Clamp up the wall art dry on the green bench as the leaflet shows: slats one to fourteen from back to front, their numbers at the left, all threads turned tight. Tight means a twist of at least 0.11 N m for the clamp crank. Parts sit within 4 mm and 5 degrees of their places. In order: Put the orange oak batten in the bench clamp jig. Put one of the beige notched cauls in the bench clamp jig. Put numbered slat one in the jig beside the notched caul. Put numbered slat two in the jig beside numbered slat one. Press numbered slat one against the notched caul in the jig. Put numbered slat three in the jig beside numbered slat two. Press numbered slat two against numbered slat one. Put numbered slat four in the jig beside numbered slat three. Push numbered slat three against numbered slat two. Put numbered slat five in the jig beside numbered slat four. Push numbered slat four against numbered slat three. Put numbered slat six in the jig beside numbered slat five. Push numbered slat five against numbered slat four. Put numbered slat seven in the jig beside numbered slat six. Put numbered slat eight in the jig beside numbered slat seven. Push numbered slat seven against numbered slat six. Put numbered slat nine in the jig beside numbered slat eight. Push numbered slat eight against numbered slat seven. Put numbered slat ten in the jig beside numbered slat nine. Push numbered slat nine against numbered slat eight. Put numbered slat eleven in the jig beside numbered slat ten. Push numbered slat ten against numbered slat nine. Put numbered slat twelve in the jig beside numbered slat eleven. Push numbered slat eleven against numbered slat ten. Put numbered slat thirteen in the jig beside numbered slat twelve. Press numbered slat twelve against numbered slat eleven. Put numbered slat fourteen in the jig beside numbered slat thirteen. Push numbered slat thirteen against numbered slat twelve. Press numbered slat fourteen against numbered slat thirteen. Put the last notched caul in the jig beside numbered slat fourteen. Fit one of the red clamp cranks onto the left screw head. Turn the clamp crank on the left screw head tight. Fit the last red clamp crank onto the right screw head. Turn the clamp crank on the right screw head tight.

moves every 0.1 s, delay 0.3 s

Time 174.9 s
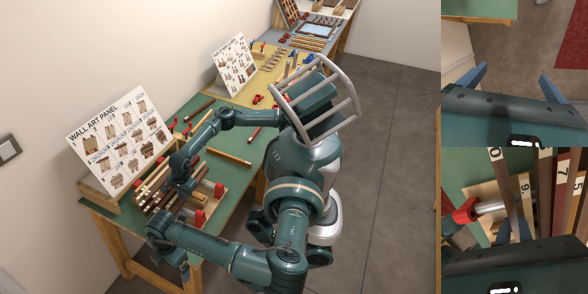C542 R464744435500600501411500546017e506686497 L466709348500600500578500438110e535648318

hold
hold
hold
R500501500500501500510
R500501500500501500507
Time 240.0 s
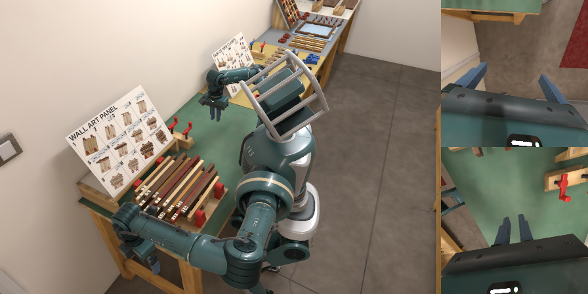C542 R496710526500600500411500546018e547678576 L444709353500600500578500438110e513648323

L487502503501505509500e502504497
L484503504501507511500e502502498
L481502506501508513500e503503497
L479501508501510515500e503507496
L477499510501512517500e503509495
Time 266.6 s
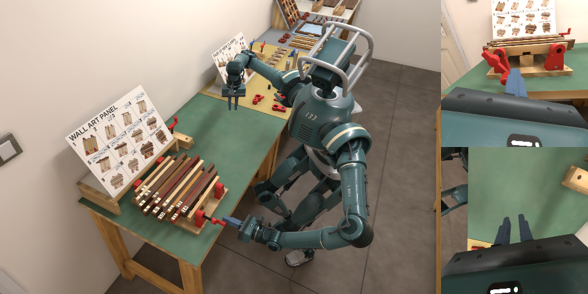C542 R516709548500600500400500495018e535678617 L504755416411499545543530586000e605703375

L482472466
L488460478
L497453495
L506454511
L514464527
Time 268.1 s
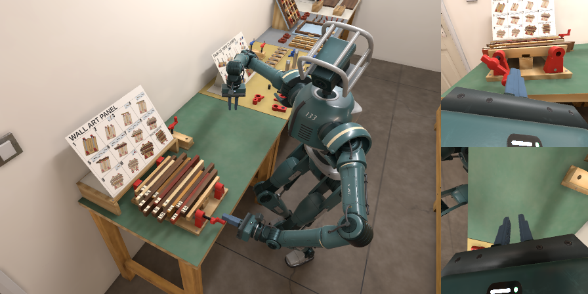C542 R516709548500600500400500495018e535678617 L503753417411499545542530586000e604701375

L481479463
L487462475
L494454488
L503454506
L511459522500500500500
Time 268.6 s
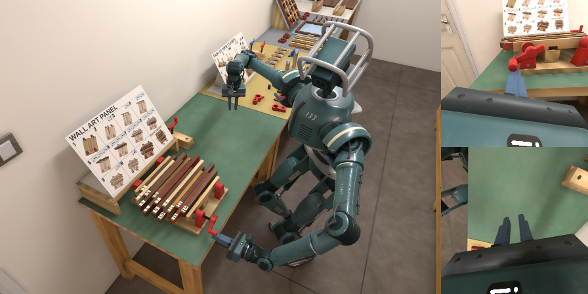C542 R516710548500600500400500495018e535678617 L494749399411499545543529585000e598699376

L517473535
L520490542e517498497
L519512540
L516527534
L510534521
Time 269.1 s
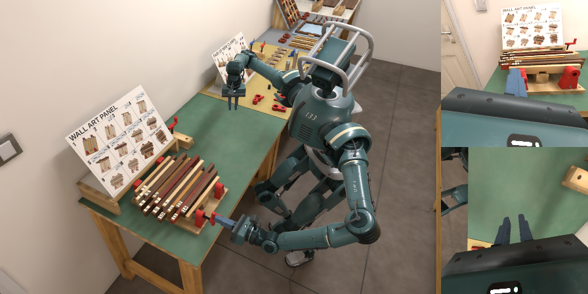C542 R516710548500600500400500495018e535678617 L500732411410500544542530586000e610691372

L504532509
L500519502
hold
L500501500
hold
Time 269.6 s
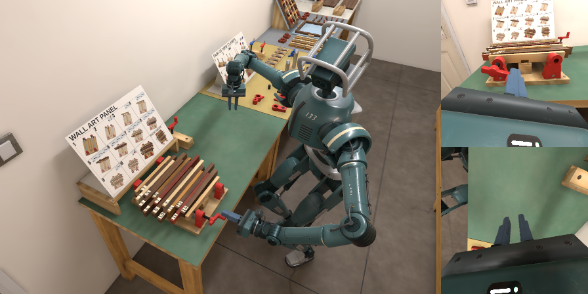C542 R516709548500600500400500495018e535678617 L504746421411499545543530586000e607698374

L500502499
L498512496
L495523492
L490528482
L485524471
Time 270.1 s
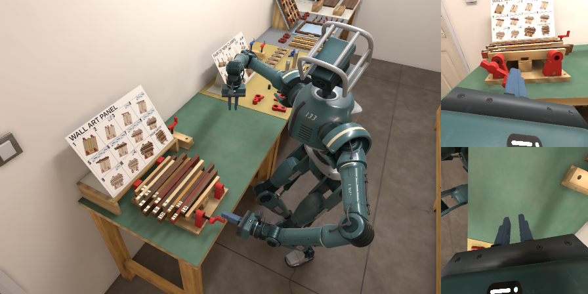C542 R516709548500600500400500495018e535678617 L504748420411499545543530586000e606699374

L481511463
L480496461e485494503
L482479466e492485499
L486466475
L494458489
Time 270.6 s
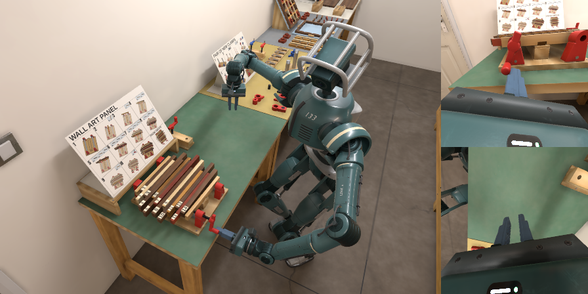C542 R516710548500600500400500495018e535678617 L496756405411499545543529585000e597702377

L501456502
L509460517
L515469529
L519486538
L519501540
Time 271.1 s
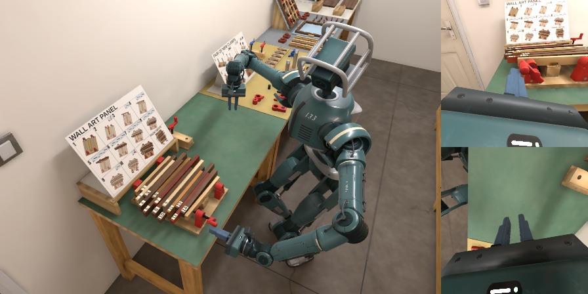C542 R516709548500600500400500495018e535678617 L494736401410500544542530586000e604692373

L517519536
L513532528
L506541515e482517506
L499545501
L492541485
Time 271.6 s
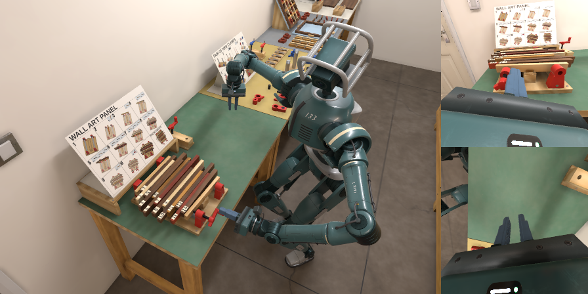C542 R516709548500600500400500495018e535678617 L503739420410499545542530586000e609695373

L486533474
L481517465
L480502461
L481484463
L485471470
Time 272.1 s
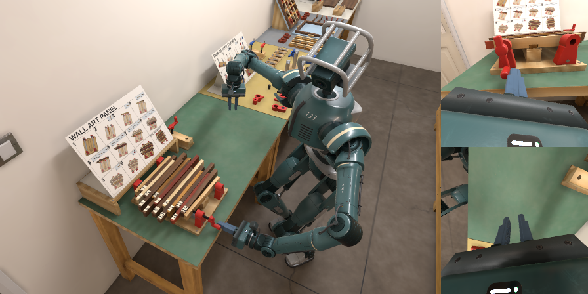C542 R516710548500600500400500495018e535678617 L498757411411499545543530585000e598703377

L491462483
L497461495
L502467505
L505474510
L507482512
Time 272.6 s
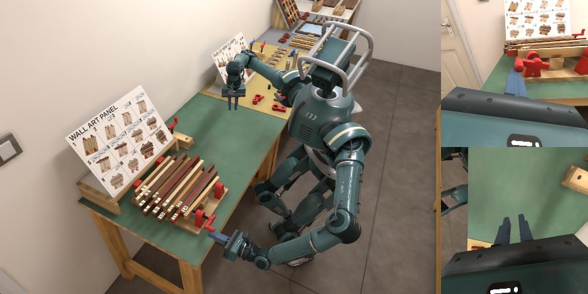C542 R516709548500600500400500495018e535678617 L492743399411500545543530585000e598695375

L506487512
L505492511
L503495509e503495499
L502497506
hold
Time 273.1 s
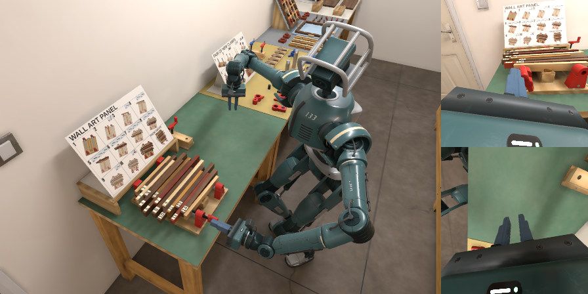C542 R516709547500600500400500495018e535678617 L494734404410500544542530586000e605691373

hold
L501499503
L501499504
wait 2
L499501500
L498503496
L500505491
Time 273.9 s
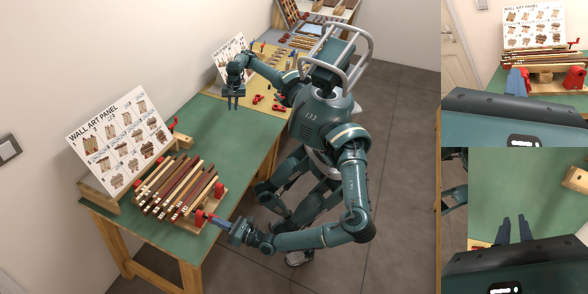C542 R516709547500600500400500495018e535678617 L495734405410500544542530586000e605690373

L505505487
L513503487
L520501488
L522501489
L520500490
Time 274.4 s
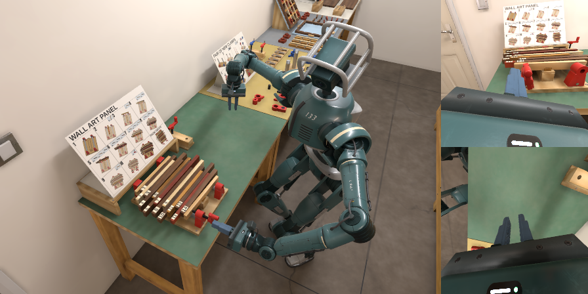C542 R516710548500600500400500495018e535678617 L497735400411499545543530586000e606690373

L513497494499500498500
L506494500497500495540
L504487506492501489540
L505481511488502484540
L504480511488501484532
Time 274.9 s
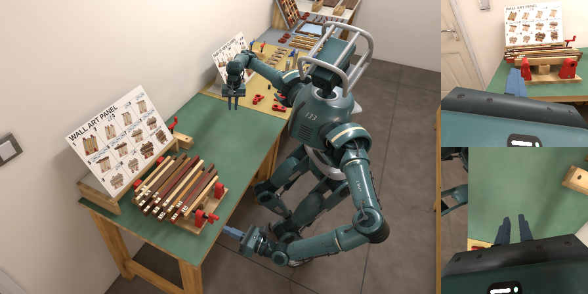C542 R516709548500600500400500495018e535678617 L505734397410503544543530585003e615688372

L501485511490500486500
L500491508493500489500
L499495504496500494500
hold
hold
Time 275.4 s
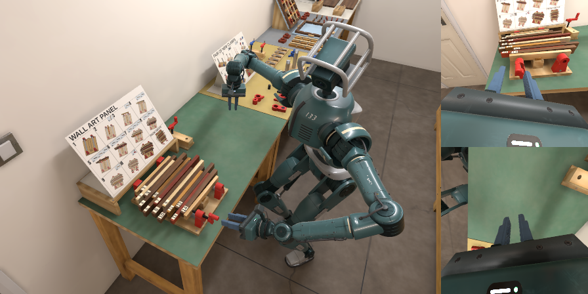C542 R516710548500600500400500495018e535678617 L507726402416534542552533579044e621676372

L500500500500501500500
hold
hold
hold
L498499500500499500500
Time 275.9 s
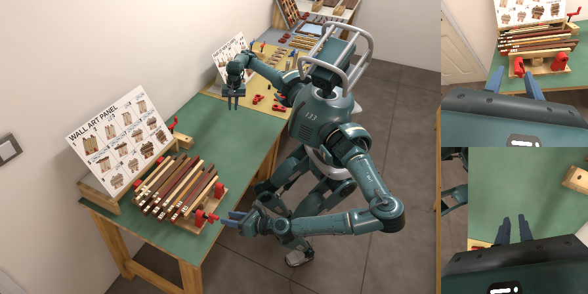C542 R516709548500600500400500495018e535678617 L506726402417536542554533578044e620674372

L494496500501498500500
L489493500501496500500
L484491500502494500500
L479490502503493500500
L474489504504492499500
L472488507506490498500
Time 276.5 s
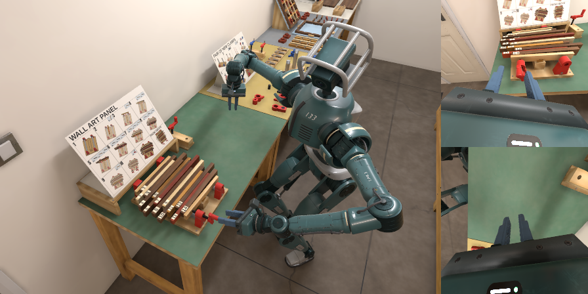C542 R516709548500600500400500495018e535678617 L502723402414535538549531581044e617673372

L470489511508490497500
L471493516509490495500
L472497523511490492500e469506506
L474501528510490488500e468510507
L476506524503491485500e465509510
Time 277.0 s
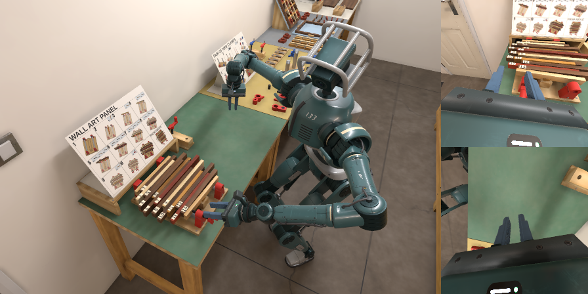C542 R516709548500600500400500495018e535678617 L487718407411536527536519591044e605673374

L481507515494493484500e467502512
L488507510488496482500e470498513
L495506510485500480500e470495515
L503507515485504478500e472493516
L510506520486508477500e473493517
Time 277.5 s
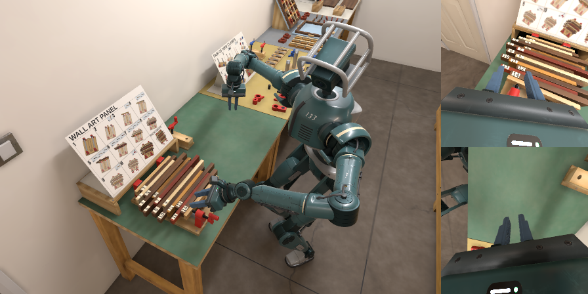C542 R516710548500600500400500495018e535678617 L476720417420558514525512596044e588675379

L516503523487511476500e474494518
L520500522488514477500e477492518
L523496520489516478500e479491518
L524491518490517479500e482491517
L525489517491517480500e483492517
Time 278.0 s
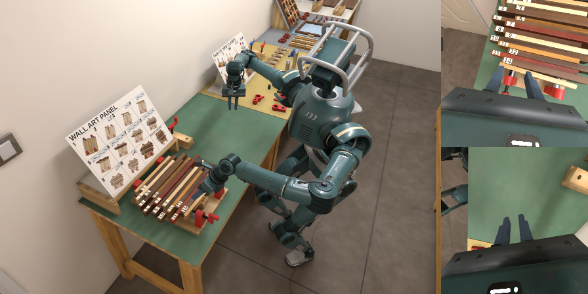C542 R516710548500600500400500495018e535678617 L481722427453588506548520585044e574672388

L524489515493517482500
L522489513495516484500
L519488511496514486500
L516490509497511489500
L512493507499508492500
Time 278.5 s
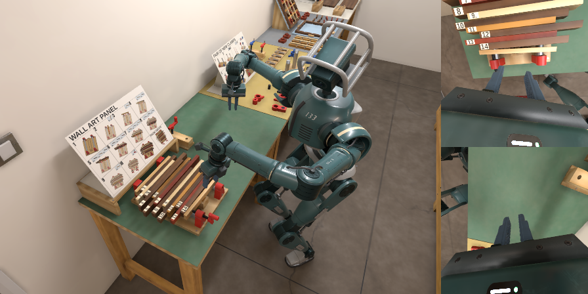C542 R516710548500600500400500495018e535678617 L494717436487599502577509563044e566667396

L507495504499505495500
L503497502
hold
hold
hold
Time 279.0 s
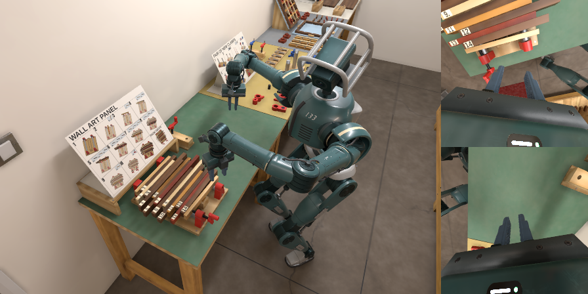C542 R516709548500600500400500495018e535678617 L500713439500600500585500552044e563665400

hold
B501500498
B503500490
B507500475
B512500459
B516500445
B518499435
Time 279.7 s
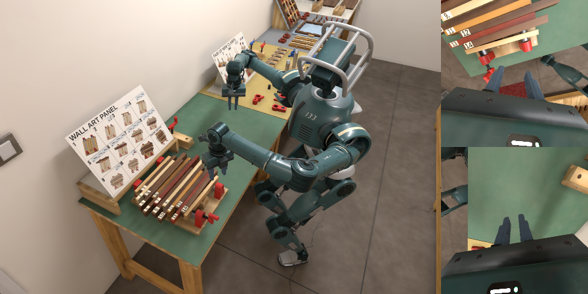C542 R517709549500600500400500496018e538678619 L498713441500600500586500551044e558665401

B519499430
B520499430
B519499435
B516499443
B512500456
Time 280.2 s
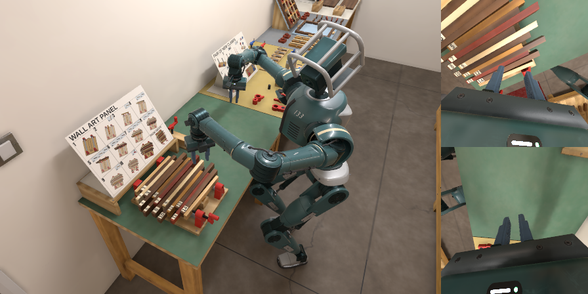C542 R519709568500600500402500519018e557678632 L477713467500600500595500531044e526665415

B507500471
hold
B501500498
B501500499
B501500496
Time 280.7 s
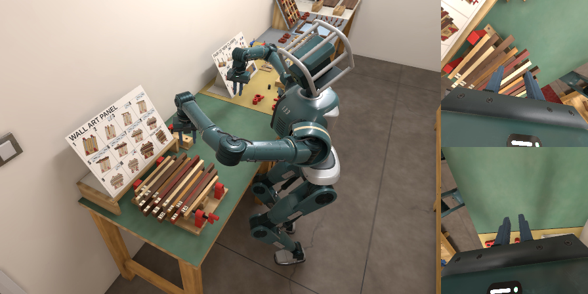C542 R524710582500600500406500535018e569678638 L466713489500600500599500514044e508665427

B501500495
B502500493
B503500492
B503500490
B503500489
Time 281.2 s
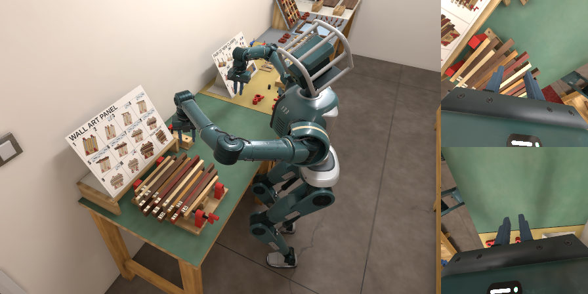C542 R525709583500600500407500536018e570678638 L465713490500600500599500513044e507665429

B503500487
B504500487
B504500486
B504500485
B504500484
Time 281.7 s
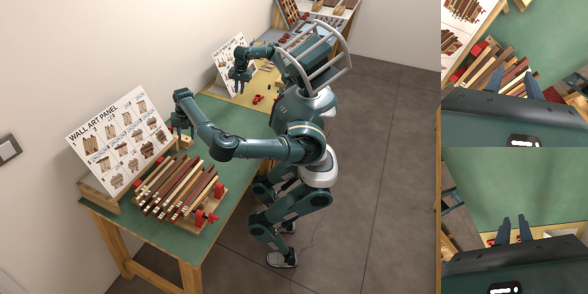C542 R526709586500600500408500539018e574678639 L463713496500600500600500509044e502665433

B505500483
B505500483
B505500482
B505500482
B505500482
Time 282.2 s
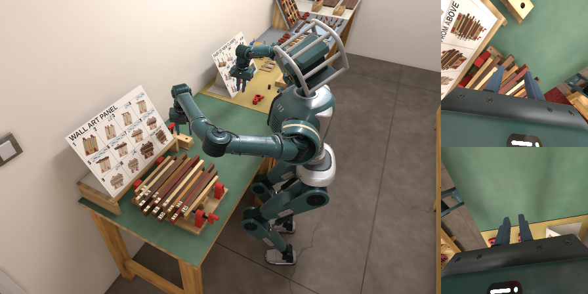C542 R529709590500600500411500545018e580678641 L460713504500600500600500504044e495665439

B505500482
B505500482
B505500483
B505500483
B505500483
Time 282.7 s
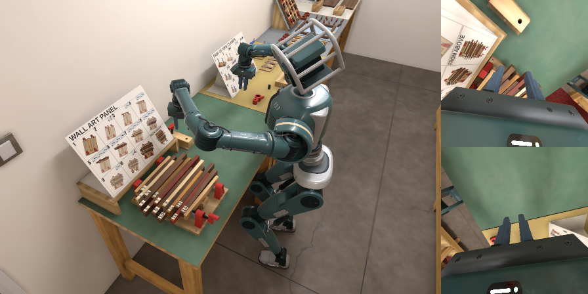C542 R532709595500600500414500551018e587678642 L458713514500600500600500497044e488665447

B504500484
B504500485
B504500486
B504500487
B503500488
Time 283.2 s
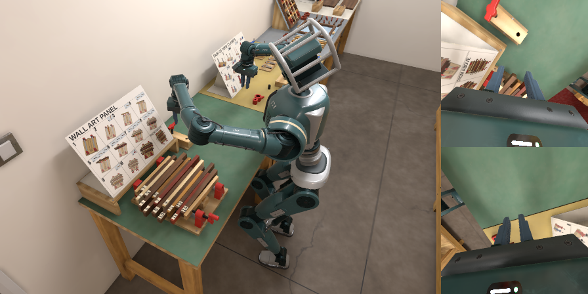C542 R535710599500600500417500556018e593678643 L456713523500600500600500491044e483665454

B503500489
B503500491
B503500492
B502500494
B501500495
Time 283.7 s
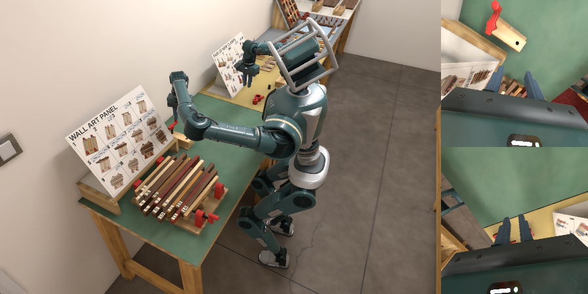C542 R538709602500600500420500560018e597678643 L455713530500600500599500486044e479665459

B501500496
hold
hold
hold
hold
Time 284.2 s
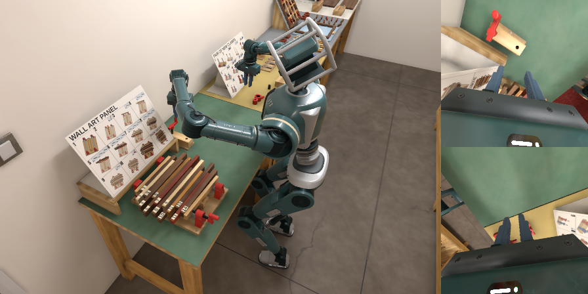C542 R539709604500600500421500561018e598678643 L455713533500600500599500484044e477665461

hold
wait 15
L504500498
L510500495
L524500488
L538500480
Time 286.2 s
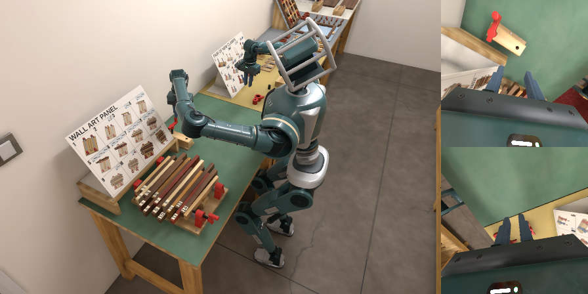C542 R539709604500600500421500561018e598678643 L455713532500600500599500484044e477665461

L548501474
L553501472
L556501471
L556501471e508494474
L550503475
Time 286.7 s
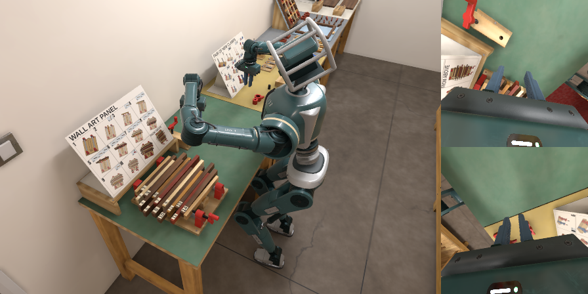C542 R539709604500600500421500561018e598678643 L476713522499600500599501484044e479664447

L540504482499501499500
L515508500499503498500
L490512518499505499500
L469515530500506499500
L457514535500505499500
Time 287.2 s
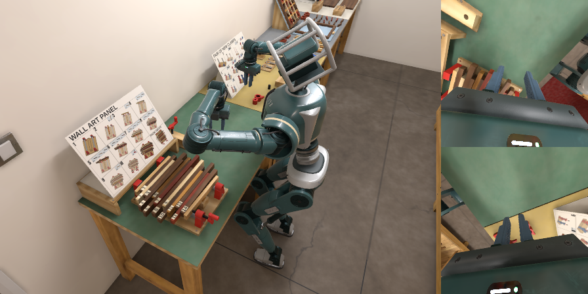C542 R539709603500600500421500561018e598678643 L497715513499600500598501482044e481663439

L450511535500503500500e493507530
L446508533e495505530
L444506531501501501500e497504530
L444505530
L444504530
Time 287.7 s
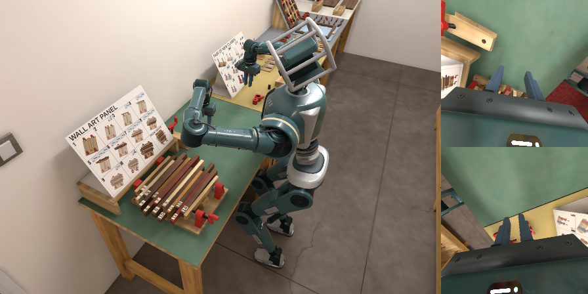C542 R539709604500600500421500561018e598678643 L475721530500600499597499475044e477667455

L444504529
L448504526
L455504523
L469503517
L483501509
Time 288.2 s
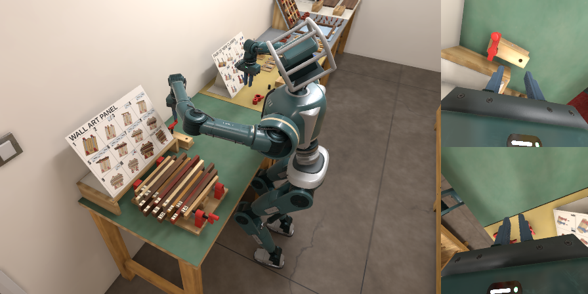C542 R539709604500600500421500561018e598678643 L446724544501600500597499475044e477671476

L492500503
hold
L499500501
hold
hold
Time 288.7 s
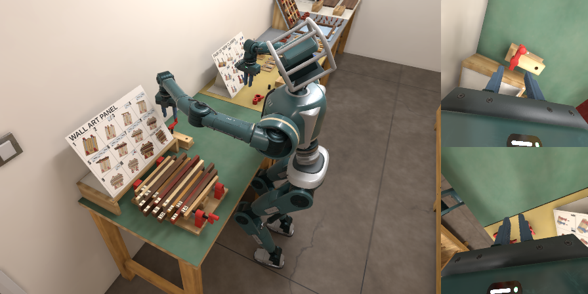C542 R539709604500600500421500561018e598678643 L437725549500600500597500475044e480673487

hold
L500507500499499501496
L500515501
L501526501498499501500
L500533501498499501500
L500533501
L500528500500499500500
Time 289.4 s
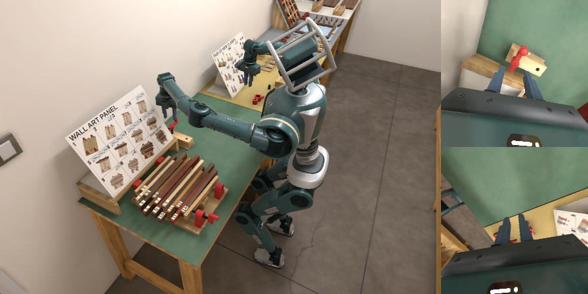C542 R539709604500600500421500561018e598678643 L437729549499600499597501476040e480676488

L500518500
L499508500
L500502500
hold
hold
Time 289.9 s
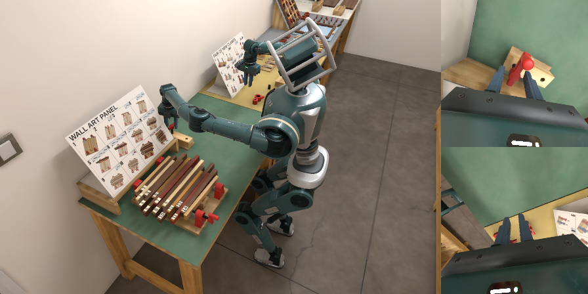C542 R539709604500600500421500561018e598678643 L437743550498600497597501477040e480682489

L500500500500500500460
hold
hold
hold
hold
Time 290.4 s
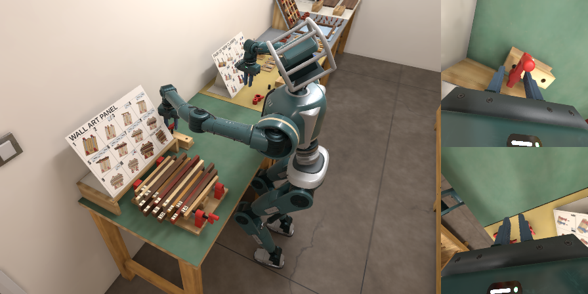C542 R539709604500600500421500561018e598678643 L437743549498600497597501477032e480682488

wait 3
L500495500
L500488500
L500475501
L501463501
L501450501
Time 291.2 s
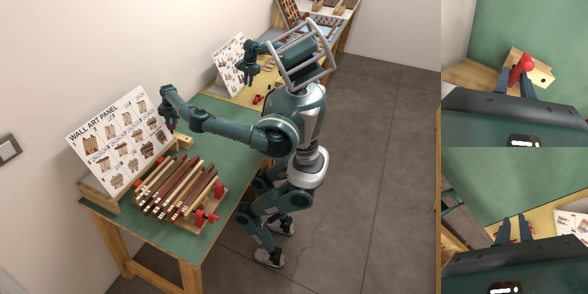C542 R538710604500600500421500561018e598678643 L437742550498600497597501477023e480681488

L502444500500499500500
L507445497501492500500
L514452494501484499500
L521464490501475499500
L525474489502470499500
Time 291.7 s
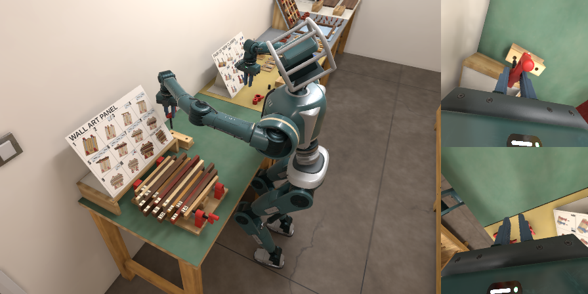C542 R539709604500600500421500561018e598678643 L438719550498600497598501479023e481669488

L521483491502474499500
L513490494501483499500
L506496498500492499500
hold
hold
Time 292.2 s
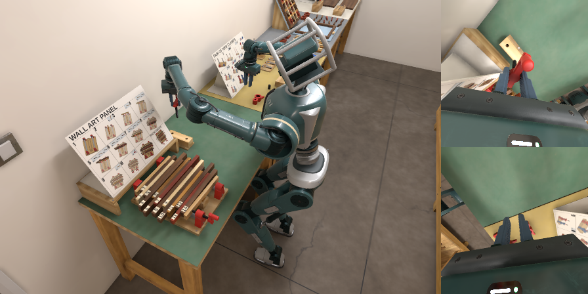C542 R539709603500600500421500561018e598678643 L448703545499600500598501522023e480661478

hold
B496498506
B490494517
B483490530
B476486541
B470482552
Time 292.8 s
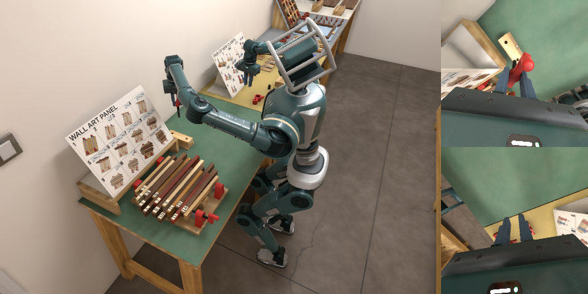C542 R538710603500600500420500560018e597678644 L450703544500600500596500527023e483661476

B465479561
B460476568
L501499500 B457474573
B456473576
B456472579
